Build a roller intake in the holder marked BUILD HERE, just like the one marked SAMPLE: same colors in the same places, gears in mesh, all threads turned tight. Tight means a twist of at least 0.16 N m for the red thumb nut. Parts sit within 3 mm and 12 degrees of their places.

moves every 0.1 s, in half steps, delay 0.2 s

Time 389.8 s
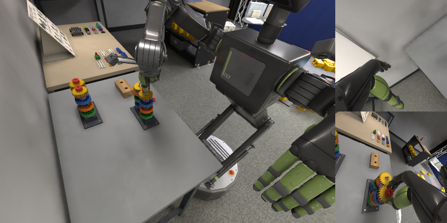C546 R486597371500600500501500600017t514530624i524563625m506562625r490541556l479541552e499532418 L556564278499600500584501554096t515512623i521394624m504394625r487393622l472396602e638558276

hold
hold
R501500503498496499500t503511497i499494498
R501500503498488499500t501505499i500497499m500498499
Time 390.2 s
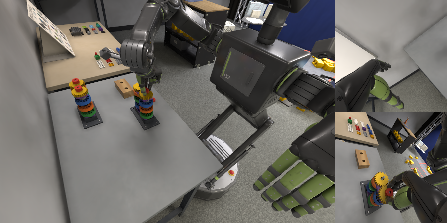C546 R486597371500600501524499597017t514530624i524563625m506562625r490543556l478542551e499534416 L556564278499600500584501554096t515512623i521394624m504394625r487393622l472396602e638558276

R501500503500458500500t500499500i500501500m500501500
R501500503500428500500t499497500i500503500m500503500
R501500503500408500500t499496500i500504500m500505500e505476522
R501498503500396500500
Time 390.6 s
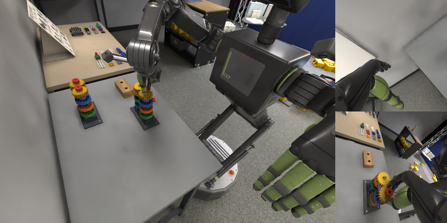C546 R486597371500600500502500600019t515529624i524564625m506562625r490543556l478542551e499533416 L556564278499600500584501554096t515512623i521394624m504394625r487393622l472396602e638558276

R501496503500392500500t500498500i500502500m500503500r500499501
R501498503500394500500m500502500r500498503l500499504
R502498501498394499500t501499500r500496504l500499503e492488570
R502496501498394499500r500498506l501498506
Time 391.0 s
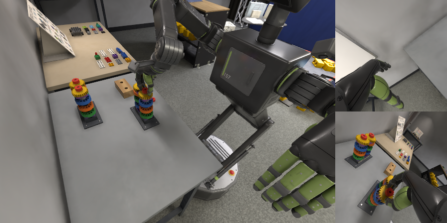C546 R486597371501600501430500572026t514526624i524568625m506567625r490543556l478542551e499528424 L556564278499600500584501554096t515512623i521394624m504394625r487393622l472396602e638558276

R502498504500394500500l501499504
R502498504499392502500r500500503l500500503
R502498504497392501500r500500502l500500502e486536607
R500500504498394499500r500500502
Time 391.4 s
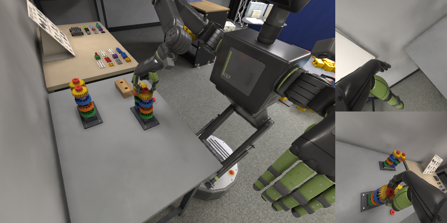C546 R486597371501600501400501499028t515525624i524568625m506568625r490540562l479539557e496528442 L556564278499600500584501554096t515512623i521394624m504394625r487393622l472396602e638558276

R500498504500400500500r500500502
R500498504500406500500r500500502l500500501
R501498503498410499500e496546552
R499500502498414499500
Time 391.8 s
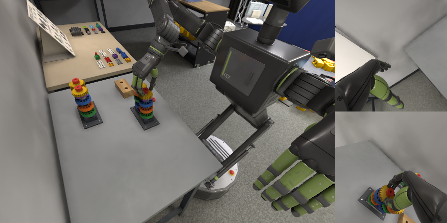C546 R486597371500600501431501428028t515525624i524568625m506568625r490540565l479539559e494538463 L556564278499600500584501554096t515512623i521394624m504394625r487393622l472396602e638558276

R499498502498426499500e487552518
R499498502498456499500
hold
hold
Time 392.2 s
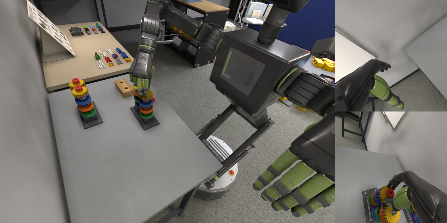C546 R486597371500600500482500402028t515525624i524568625m506568625r490540566l478540559e492548471 L555564278499600500584501554096t515512623i521394624m504394625r487393622l472396602e638558276

hold
hold
R501500503501504498500t500505500i500495500m500496500
R501500503501506498500
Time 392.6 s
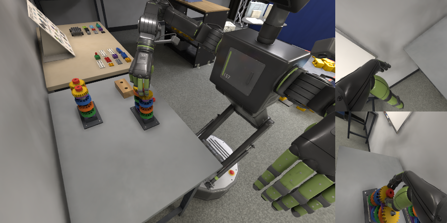C546 R486597371500600500485500401028t515525624i524568625m506568625r490540566l478540560e491550472 L556564278499600500584501554096t515512623i521394624m504394625r487393622l472396602e638558276

R501498503500508500500i500495500m500496501
R502498501500516500500t500504500i500495500m500496500
R502498501500542500500t500499500i500495500m500501500
R501498503502568501500i500494500
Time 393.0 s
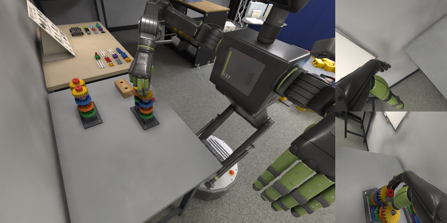C546 R486597371501600500479500402020t515529624i524563625m506565625r490540566l478540560e491549472 L555564278499600500584501554096t515512623i521394624m504394625r487393622l472396602e638558276

R502498501502582501500t501505498i499499499m500497499
R500498500500590500500t501510497i499498498m500494498r500501498l501500498
R500498500499596502500t501514497i499496498m500492498r500500497e503448429
R500498500499602502500l501500497
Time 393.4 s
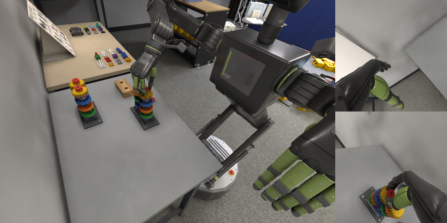C546 R486597371501600501433501425018t515529624i524559625m506565625r490540566l478540559e492544468 L556564278499600500584501554096t515512623i521394624m504394625r487393622l472396602e638558276

R502498501500606500500r500500497
R501498503500608500500t501511497m499492497r500500497l500500498e515462395
R501498503500608500500r500500497l500500498
R501498503501608498500r500500497l500500498
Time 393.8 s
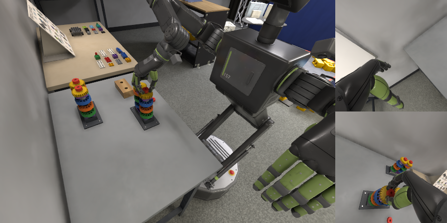C546 R486597371500600500400500493016t515531624i524559625m507565626r490540562l479540556e493534450 L556564278499600500584501554096t515512623i521394624m504394625r487393622l472396602e638558276

R501500503501606498500e528480412
R501500503500606500500r500501497l500501498
R502498504500606500500e516504435
R500498504500606500500
